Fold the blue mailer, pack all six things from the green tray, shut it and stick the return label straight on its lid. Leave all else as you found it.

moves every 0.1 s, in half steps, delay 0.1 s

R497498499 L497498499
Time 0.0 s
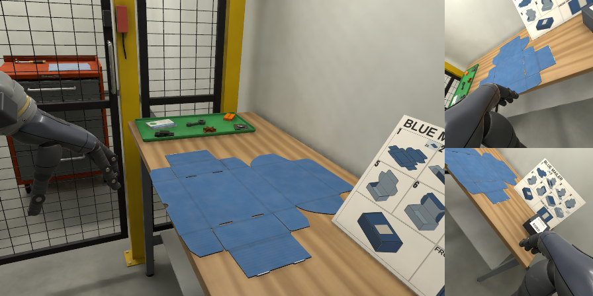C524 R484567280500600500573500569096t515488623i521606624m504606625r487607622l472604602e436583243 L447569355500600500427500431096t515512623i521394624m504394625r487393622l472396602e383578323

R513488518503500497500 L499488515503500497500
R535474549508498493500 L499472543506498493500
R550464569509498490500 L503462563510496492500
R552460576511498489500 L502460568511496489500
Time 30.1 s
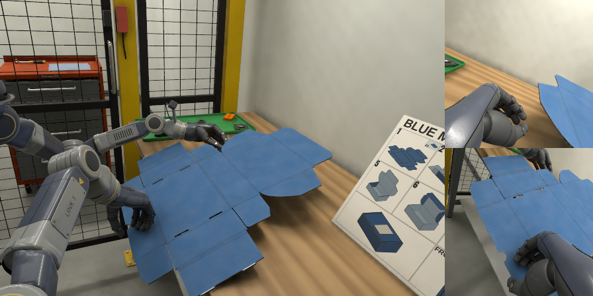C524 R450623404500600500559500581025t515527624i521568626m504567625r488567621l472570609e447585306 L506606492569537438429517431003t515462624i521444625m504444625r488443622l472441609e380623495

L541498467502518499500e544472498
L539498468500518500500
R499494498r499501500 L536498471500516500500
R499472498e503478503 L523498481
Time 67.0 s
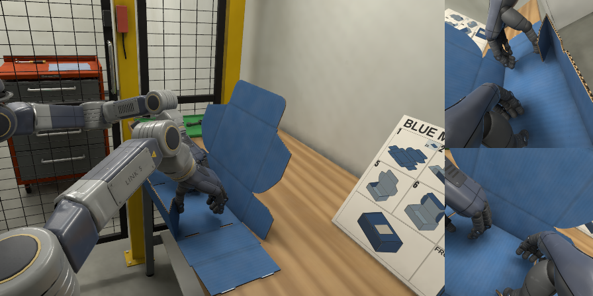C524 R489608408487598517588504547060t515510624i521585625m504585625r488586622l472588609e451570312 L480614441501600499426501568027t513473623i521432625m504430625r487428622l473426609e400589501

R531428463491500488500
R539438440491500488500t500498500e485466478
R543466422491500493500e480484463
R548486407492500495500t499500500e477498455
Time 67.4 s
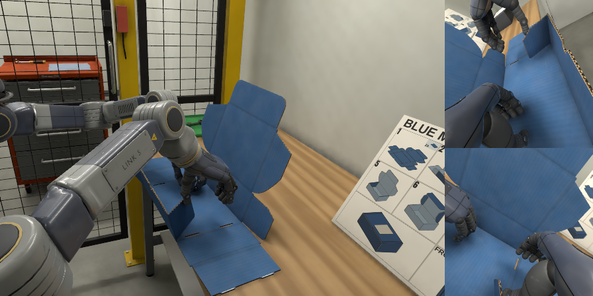C524 R495597400493599512588500547061t516509624i521585625m504585625r488586622l472588609e449564309 L480614441501600499426501568027t513473623i521432625m504430625r487428622l473426609e400589501

R549496404492500497500e477504457
R551504419493500498500e485510471
R560510443494500500500e499508496
R576518486495500504500e523508538
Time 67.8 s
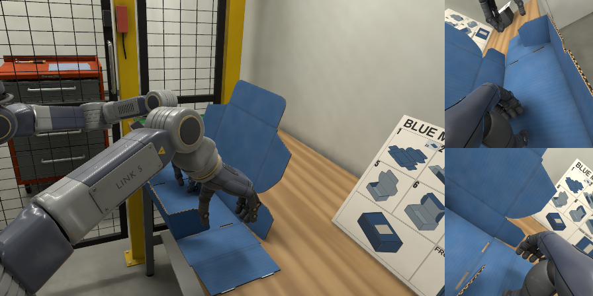C524 R506595380496600506588501547062t515508624i521585625m504585625r488586622l472588609e444565301 L480614441501600500426501568027t512473623i521432625m504430625r487428622l473426609e401589501

R589524526499500509500e540510577
R587528544500500511500
R581526544499502509500
R556528552502502510500
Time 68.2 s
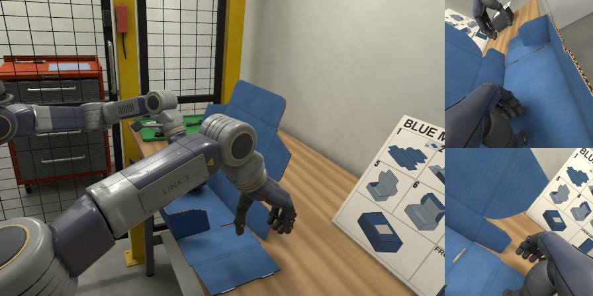C524 R524600382490599505588507547062t515508624i521585625m504585625r488586622l472588609e451567315 L480614441501600499426501568027t513473623i521433625m504430625r487428622l473426609e401589501

R515538569508502514500
R478534555507502512500
R454516515e496508467
R441502480e488502428
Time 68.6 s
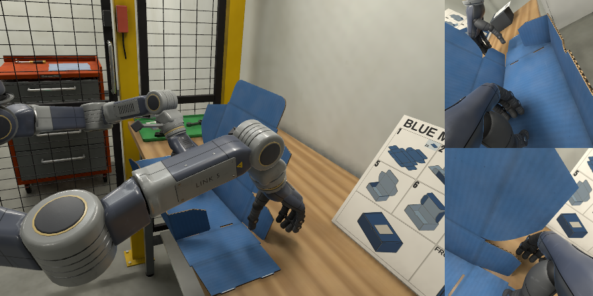C524 R528607394480598508587514546062t515508624i521585625m504585625r488586622l472588609e455570331 L480614441501600499426501568027t513473623i521432625m504430625r487428622l473426609e401589501

R436500471e482506424
R435500475502500499500e481508432
R437502481501500497500e480506441
R438506494501500491500e477506445
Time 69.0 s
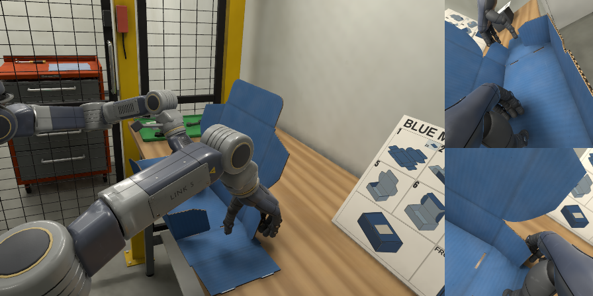C524 R515607389481598509588513546062t515508624i521586625m504585625r488586622l472588609e452571314 L480614441501600499426501568027t513473623i521432625m504430625r487428622l473426609e401589501

R438514513504498481500e477508451
R446518531507498478500i500497500e482512464
R454520547510500477500
R464516558511500479500
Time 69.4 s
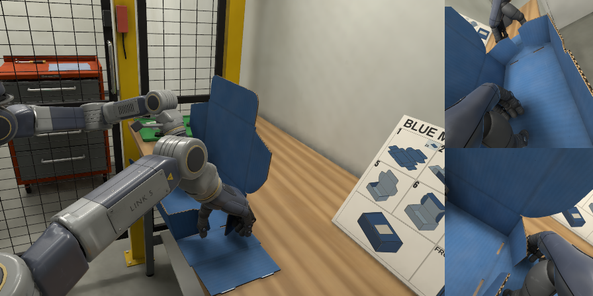C524 R502609391493599512589500546062t515508624i521586625m504585625r488586622l472588609e447572304 L480614441501600500426501568027t513473623i521433625m504430625r487428622l473426609e401590501

R475514565510498481500i500499501
R485512568510498486500
R494508569511498489500e519512538 Le497512497
R501504553508498493500i501501500
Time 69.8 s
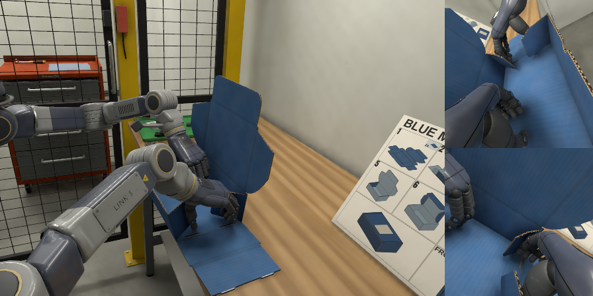C524 R497612404507598520587484546061t515509624i520583626m504585625r488586622l472588609e448576307 L480614441501600500426501568027t513473623i521433625m504430625r487428622l473426609e401590501

R501504525503500497500
hold
Rt503500500
R500504500t504496500i501507499m500504500r500504500l500504499
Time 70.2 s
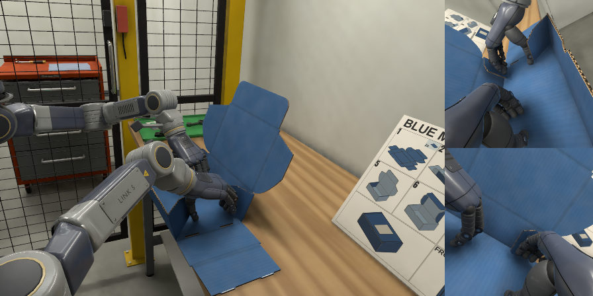C524 R497612411511597523587480546061t513508624i521583626m504585625r488586622l472588609e450577311 L480614441501600500426501568027t513473623i521432625m504430625r487428622l473426609e401590500

R497502497499500503500t504495500i500508499
R493486488497500503500t504493501i500509499m500504500r500504500
R490456474497498503500t503493501
R489436466497496503500t502495500i500505500m500502500r500502500l500502499
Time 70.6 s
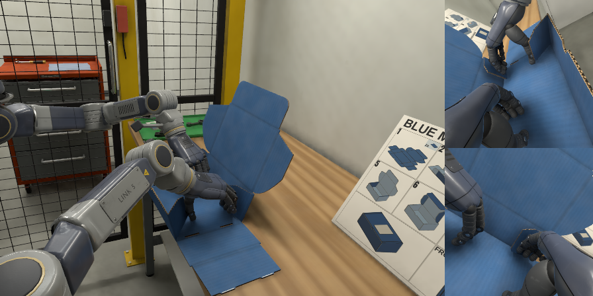C524 R496610410509597522587482546072t516503625i521591625m504589625r488590622l472591608e449575309 L480614441501600499426501568027t513473623i521432625m504430625r487428622l473426609e401590500

R490430463497496503500t501497500e486462473
R488432464497496503500t500497499i500503500m500502500r500502500e485460478
R489432466495494504500i500499500r500502500l500501500e486464480 Le496508501
R470448477490492502500t499498500i500497500e489466489
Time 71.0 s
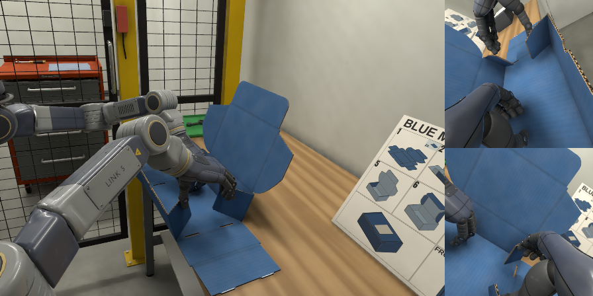C524 R494597402506598520586484549078t517500625i521595625m504591625r487591622l472593608e447568305 L480614441501600499426501568027t513473623i521432625m504430625r487428622l473426609e401590500

R435476497483492500500t499500500e494460502
R418508510480490497500t498502500e497464508
R428532512483492494500t499503500
R456556508493496492500
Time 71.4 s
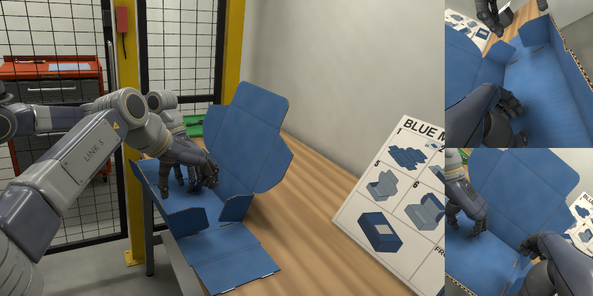C524 R482591400506599510582489556078t516499624i521592625m504592625r487593622l472594608e445560304 L480614441501600499426501568027t513473623i521432625m504430625r487428622l473426609e401590500

R484580504502498489500
R501582504e503544490
R511562507499498503500e507526506
R517546511495498508500
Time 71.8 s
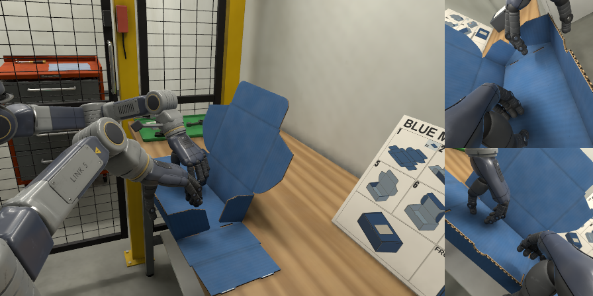C524 R477606401512599508580485558076t515501624i521592625m504592625r487593622l472594608e446566303 L480614441501600500426501568027t513473623i521433625m504430625r487428622l473426609e401590500

R517538511493500511500
R512538508495500508500
R506538504
R502532499t499501500
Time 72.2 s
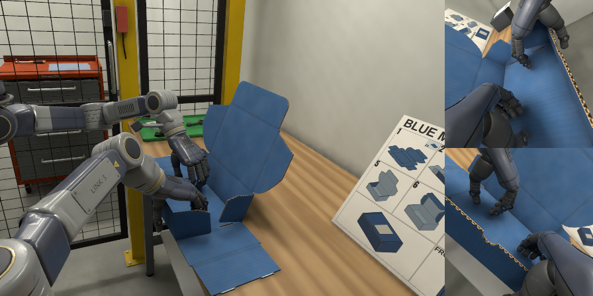C524 R480615403506600504581493559076t515501624i521592625m504592625r487593622l472594608e448570306 L480614441501600499426501568027t513473623i521432625m504430625r487428622l473426609e401590500

R499528496
R499526498m500502502
Ri500499501
Rm500502503
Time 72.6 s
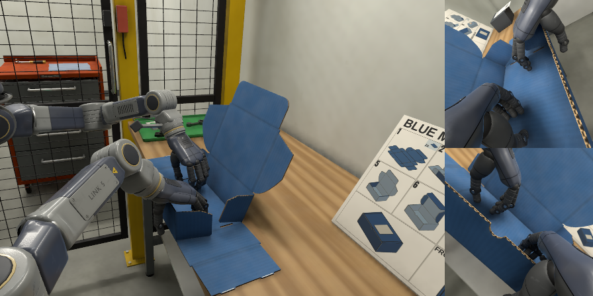C524 R480616403509599506580489559075t515501624i521593625m504591623r487593622l472593608e448571306 L480614441502600500426502568027t512472623i520432625m504430625r487428622l473426609e401590500

L501502502501496504500
Rm501502503 L508462499501490504500e512466498
Ri500499500m501503503 L508428499500482500500e513446499
Rt501500500m501504503 L495424504499476498500t501502501i500499500m500499501
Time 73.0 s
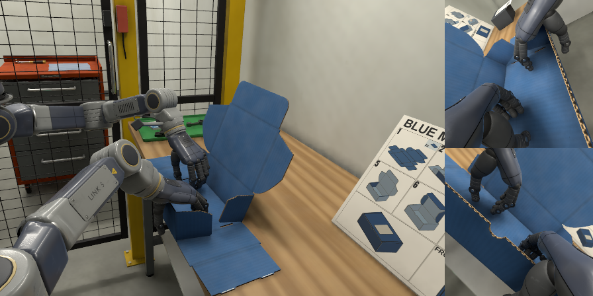C524 R480616403510599507580488559074t515501624i521591626m504590624r487593622l472593608e448572305 L480611441500600500424500565031t514476624i521430626m504429625r487428622l473426609e402587500

Ri499501500m501505503 L476442511499470496500t500504501i500496500m500497501r500497500l500497500
L463460516498466494500t500504500m500496500
Rm501506503 L458470518499466496500t500505500i500495500m500495500r500495500l500495500
L456474519497464497500
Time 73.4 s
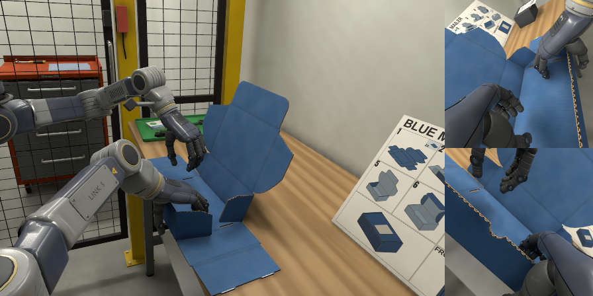C524 R480616403510599506580488559074t515501624i521592626m504590624r487593622l472593608e448571306 L476598443503600499412503547037t515479625i521427626m504427626r487426622l473424609e399579503

Rm500507504 L456474519497464497500t500504500i500496500m500496500r500496500l500496500e464474522
L456478519499464496500e465470520
Rm500508504 L457482516499464496500t500504500i500496500m500496500r500497500l500497500e470476516
L457488516496464495500e469482514
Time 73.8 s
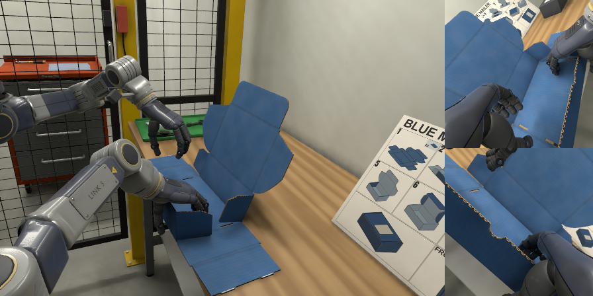C524 R480615403510599506580488559075t515501624i520592626m504590625r487593622l472593608e448571306 L465592448507600499402507518047t515484625i521422626m504422625r487421622l473419609e389573509

Rm501509503 L457496516494466496500t500504500i500497500m500497500r500497500l500497500
Ri501500500 L457502516494466496500
Rm500510502 L457504516494464496500t500503500i500497500m500497500r500496500l500497500
L457506516494464496500
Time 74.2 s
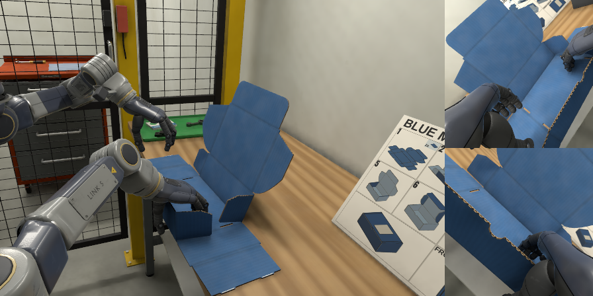C524 R480615403510599506580488559075t515501624i521592626m504590625r487593622l472593608e448571306 L456591451511599498401511495054t514488625i521419626m504419626r487419622l473416609e384572511

L454506515494466496500t501503500i500497500m500497500r500497500l500498500
R499528498m500511502 L456506514494466496500l500498500e477482507
L466520513496470495500e484486502
Rm501511502 L484542508500480496500t500501500i500499500
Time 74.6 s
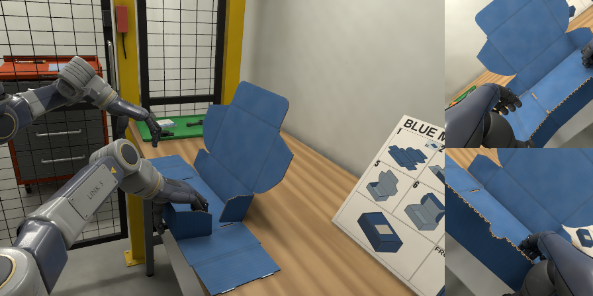C524 R480615403510599506580488559075t515501624i521592626m504591625r487593622l472593608e448571306 L445592454517598497408515465060t515491625i521416626m504416626r487415622l473413609e377569514

L495558504504486494500
Rm501511502 L500562504503488492500
L514548510502492495500
L542524520
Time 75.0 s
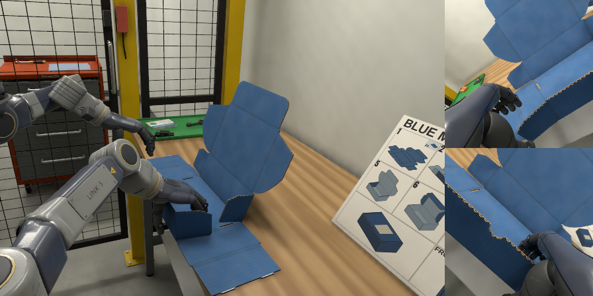C524 R480616403510599506580488558075t515501624i521592626m504591625r487593622l472593608e448571305 L444602455522598501412520456061t515491625i521415626m504415626r487415622l473413609e377573514

L562506528499500498500e502506499
L566502528e506502498
Rm500512502 L567502519496500501500e519502495
L567504502489502506500
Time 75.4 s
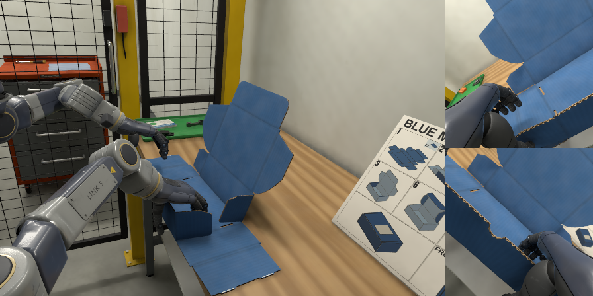C524 R480616403510599506580488558075t515501624i521592626m504592625r487593622l472593608e448571305 L455605460523597501413521455062t515492625i521415626m504415626r487415622l473413609e378575514

L563504480486502509500
Rm500509502 L553506461485500510500t502498500
Rm501508502 L542506446485500510500
L530506439485500510500e555498471
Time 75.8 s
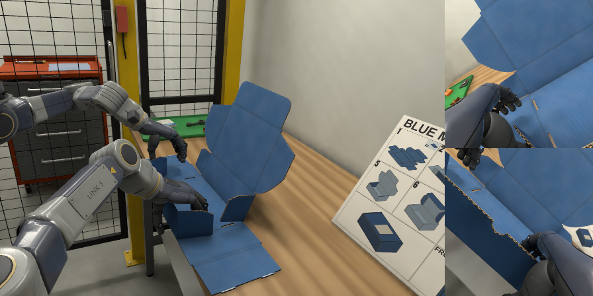C524 R480616403510599506580488558077t515501624i521592626m504594625r487593622l472593608e448571305 L467606457517598492412511454062t513492624i521415626m504415626r487415622l473413609e388576510

L523508436485500510500t503500500e551494470
Rm500507502 L515506432489500511500
L508504448493500509500
Rt499500500 L505502474t502501500
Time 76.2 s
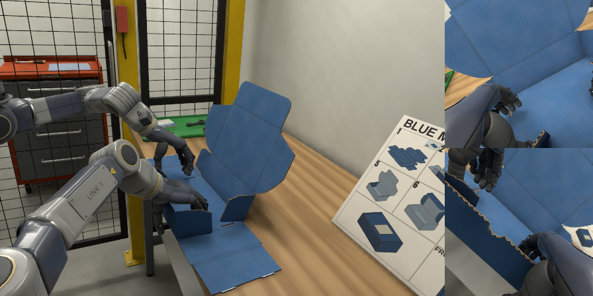C524 R480616403510599506580488558077t515501624i521592626m504594625r487593622l472593608e448571305 L472607442508598481411499454060t515490624i521415626m504415626r487415622l473413609e400576502

Rm500506502
Lt501502500
L497482514504500499500
Rm501505502 L493448533509500501500t500502500
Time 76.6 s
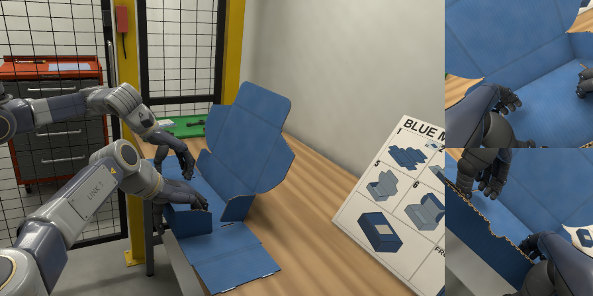C524 R480616403510599506580488559077t515501624i521592626m504594625r487593622l472593608e448571305 L473607439507598480411497454060t517490624i521415626m504415626r487415622l473413609e403576501

L494442534509500501500
L496470519t499501500
Rm500504502 Le496488501
hold
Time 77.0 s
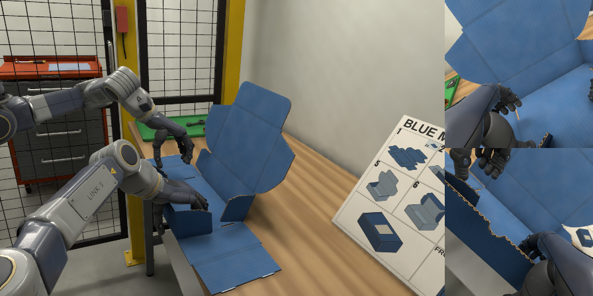C524 R480616403510599506580488558077t515501624i521592626m504594625r487593622l472593608e448571305 L471598444507599485411499454061t516491624i521415626m504415626r487415622l473413609e401571502

Lt499502500
Rm500503503
L493494515503500501500
Rt500500501 L480480544507500502500
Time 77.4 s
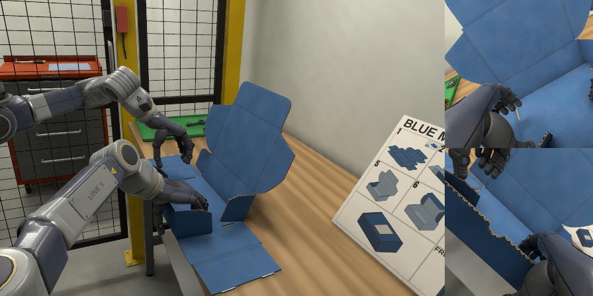C524 R480616403510599507580488559076t515501624i521592626m504594625r487593622l472593608e448571305 L471598444507599485411499454061t515492624i521415626m504415626r487415622l473413609e401570502

L466478568510500503500t499501500
L458488580510500503500t499500500e435496537
Rt501504500i500499500m500500501r500495500l501496501 L455498583508500503500t500499500e425504539
Rt501509500i499497500m500498500 L456502583506500504500e424512535
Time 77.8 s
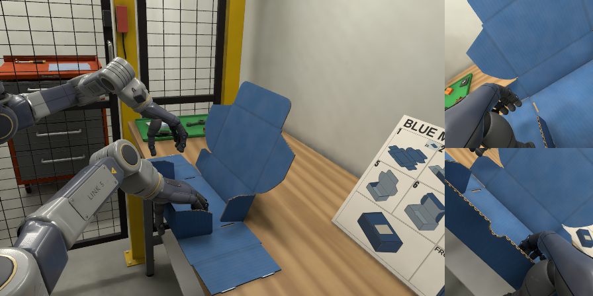C524 R480616403510599507580488559076t515501625i521592626m504593625r487593622l472593608e448571305 L464595457505599491411500454062t515493624i521415626m504415626r487415622l473413609e391569508

Rt501509500i499496500m500497500 L478508577504500505500e441516525
Rt500507500r500498500 L512512566500500506500
Rt500505500i500494501m501495501r500497500l500498500 L545518556497500508500
Rt500504499i500493500m501494501r500496500l500497500 L570522548494500507500
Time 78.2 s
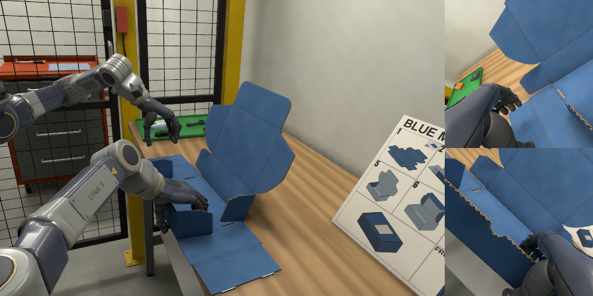C524 R480616404510599507580488559067t516510625i521591625m503593624r487588622l473589609e448572305 L460596474502600493411499454062t515492624i521415626m504415626r487415622l473413609e379572513

Rt500504499m501494501l500497500 L583526544491500505500e541508484
Rt500501499i500493500m501493501r500496500l500497500 L585526543491498505500
Rm501493501r500496500l500496500 L575528518491498504500
Rt500499500 L560536473485498501500
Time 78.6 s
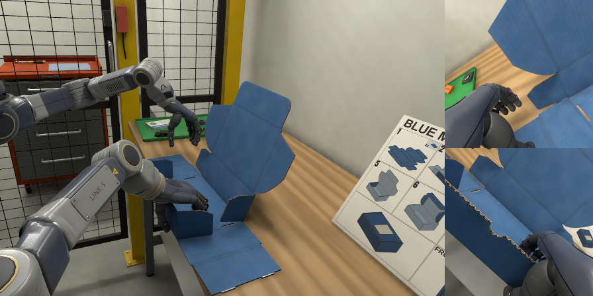C524 R481616404510599507580488559063t516513624i521590625m503591624r488584622l473586609e448572305 L476601484497599487412491454062t515492624i521415626m504415626r487415622l473413609e387574510

Rt499499500 L526530450485498499500
Rt499498500i500495500 L480514452
Rm500494501 L450500459e473504514
L441496462e470498516
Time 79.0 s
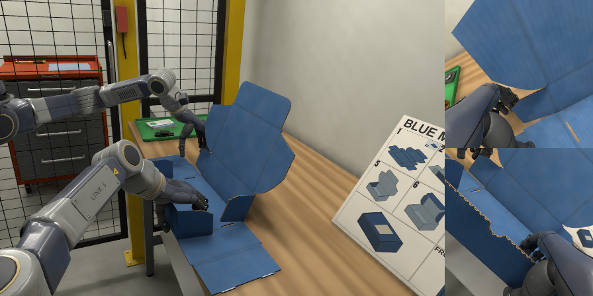C524 R481616404510599507580488559064t515511624i521590625m504591624r488581622l473582609e448572305 L481607477496597478412486454062t515492624i521415626m504415626r487415622l473413609e392579508

Rt500499500 L442500460e475502512
Rt500499500 L446502458502500499500e476504511
L456506451506502493500e489500504
Rt500499500i500496501 L473514440514502486500i500503500
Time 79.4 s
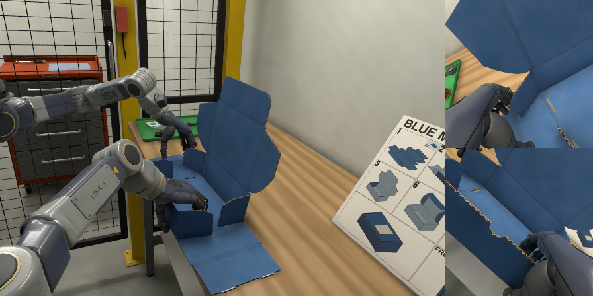C524 R481616404510599507580488559065t515510624i521589625m503591624r488581622l473582609e448571306 L469606469497598479412488454063t515492624i521413626m504415626r487415622l473413609e386579511

L495518436516500481500
Rt500493501i500502501m501501502r500512500l500512499 L511518434515500477500
Rt500493500 L526516439511500479500
L538514443510502481500e550496473
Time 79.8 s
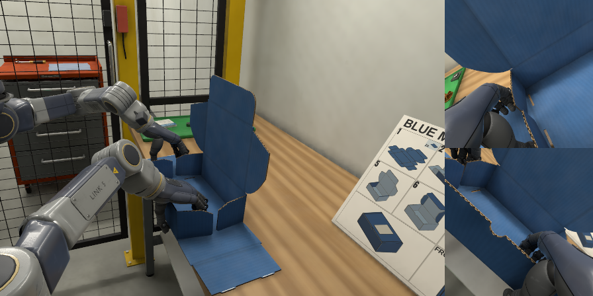C524 R481616404510599507580488559068t515508624i521590625m503591624r488583622l473585609e448571306 L467610456511599490412505453061t515492624i521416625m504415626r487415622l473413609e390579509

Rt500497499 L547510450509502484500
Rt500498500 L555508458505500485500
L544506470500500489500
L520502486
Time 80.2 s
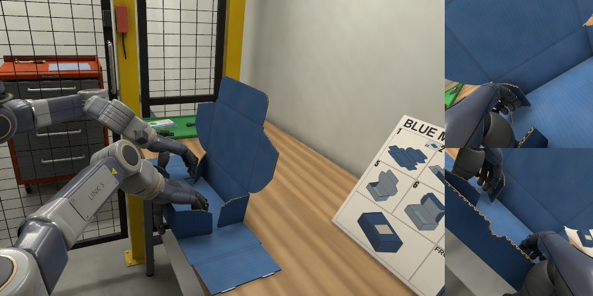C524 R480616403510599507580488559076t515502624i521592625m504593624r488592622l473592608e448571305 L477612445524597496413519455061t514492624i521416626m504415626r487415622l473413609e401579502

Lt501499500
Rm501498502 Li501499500
Rt501500500 Lt501504500i501494499m500496500r500496500l500496499
L496498500499500503500t501505500i501493499
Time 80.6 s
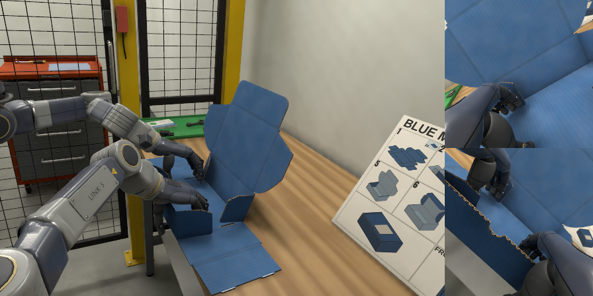C524 R480616403510599507580488559076t515501624i521592625m504593624r488592622l473592608e448571305 L480612443526597495413521455060t515491624i521416626m504415626r487415622l473413609e403580500

Ri499501500m501498503 L486482503500502504500t501507500i500492500m500495500r500495500
L473456508500502504500t501505500i500494500l500498500
Rt500501500m501497503 L466438511500504504500t500505500i500495500m500498500r501497500l500498500e484464515
L464432512500504504500e480458514
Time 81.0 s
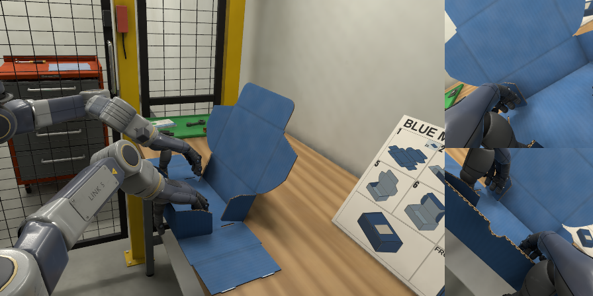C524 R480616403510599507580488559076t516501624i521592625m504593624r488592622l473592608e448571305 L477607444523597494412519455073t516497625i521408625m504410626r487410622l473408608e401578502

L466432511500504504500t500504500m500498500r500498500l500499500e481460512
Ri501500500 L466434511500504506500i500501501
Rt499500500 L473448508500504506500
Rm501497503 L487474505499502503500t500499500
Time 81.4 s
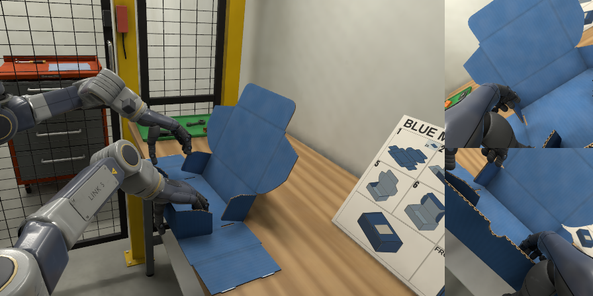C524 R480616403510599507580488559076t516502624i520593625m504593624r488592622l473592608e448572306 L468593446520598494410516458079t515501625i522406625m504408626r487408622l473407608e397569504

Lt500497500i499501500
hold
Rm500498504
hold
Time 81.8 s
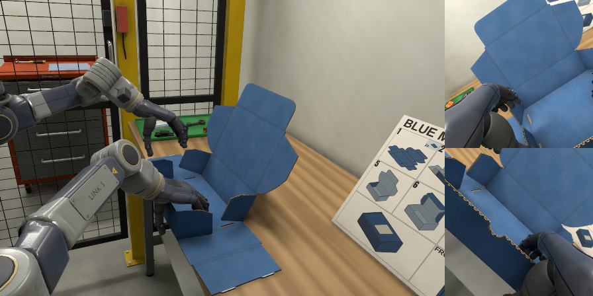C524 R480616403510599506580488559076t515502624i521593625m504592625r488592622l473593608e448571306 L467589447519598493410514459076t516499625i521408626m504408626r487407622l472406608e396568505

L503502501
L505504502
hold
hold
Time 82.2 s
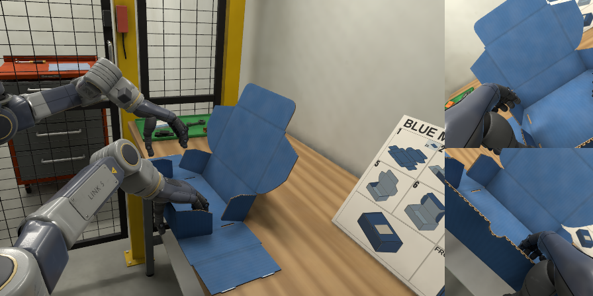C524 R480615403510599507580488559076t515502624i521593625m504592626r488592622l473593608e448571306 L467590447519598493410514459076t516499625i521408626m504408626r487407622l472406608e396568505

hold
L486500518504514494500t499497500i500503500m500503500r500503500l500502501
L469500535508526486500t499496500m500505500r500504500l500506502
Rm500499502 L459498545511530483500i500503500r500504500l500503501e410540545
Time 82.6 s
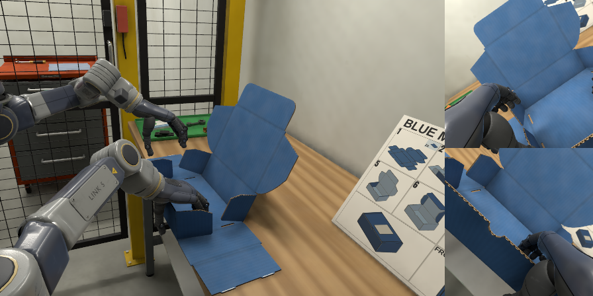C524 R480615403510599507580488559076t515502624i521593625m504592626r488592622l473593608e448571306 L465590450521598494408518466073t515497625i521409626m504409626r487409622l472407608e394570507

L461500545511530483500t500496500i500503500m500505500r500504500l500505501e405544536
L463500544511530485500t500496500i500503500m500505500r500504500l500505500e402550529
L462500542510532486500t500493500i500507500m500505500r500505500l500505500
L464502539510532486500t500496500i500509500m500505500r500505500l500504500
